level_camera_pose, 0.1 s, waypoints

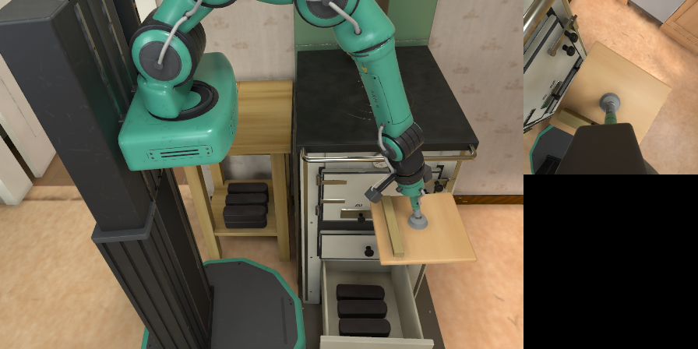R 313 732 597, 32 95 3, 49 -14 -86, 0. Camera 1493, -6 68 74, 100 8 0
R578683399532595503549486414000

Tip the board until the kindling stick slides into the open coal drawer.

R578685399532595502549485414000
